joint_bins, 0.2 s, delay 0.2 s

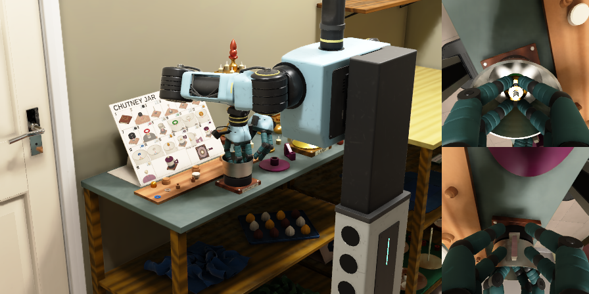R joints 46 48 -66 113 -103 70 47, 390 -81 80, -6 44 -90, -99 -15 0, 24, tips 18 -20 131, 19 20 131, -19 20 131, -19 -20 131. L joints 88 16 -110 103 -98 71 70, 381 3 76, 0 0 -100, 95 -32 0, 4, tips 19 10 131, 19 -10 131, -19 -10 131, -19 10 131. Torso joints 736. Base. Camera -919 1446 887, 64 -67 -36, -73 -69 -1

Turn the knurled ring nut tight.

128 128 128 128 128 128 128 56 128 128 128 128 128 128 128 128 128 128 128 128 128 127 126 127 128 126 128 12 128 128 128 128 128 128 128 128 128 128 128 128 128 128 128 128
